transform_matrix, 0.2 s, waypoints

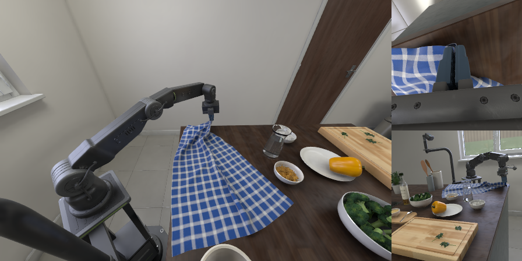R 659 -31 78, 20 -1 -98, 60 -79 13, 3. Camera 83 -440 492, 59 55 -59, 69 -73 0
matrix: 0.771 0.604 0.204 0.659 0.619 -0.786 -0.012 -0.031 0.153 0.135 -0.979 0.078; gripper: 0.003

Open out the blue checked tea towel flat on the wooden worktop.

matrix: 0.772 0.617 0.149 0.647 0.626 -0.780 -0.015 -0.017 0.107 0.105 -0.989 0.082; gripper: 0.004
